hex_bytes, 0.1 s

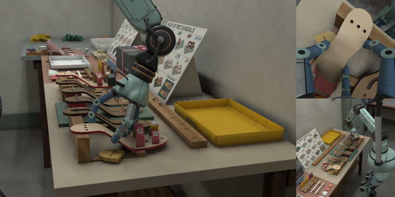R -88 326 872, -47 86 -19, -35 2 94, 81, tips 0 -47 147, 42 25 147, -43 25 147. Base. Camera 377, 0 27 96, 100 -1 0

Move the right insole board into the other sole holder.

8008008008008008004F2800800800800800800800800800800800800
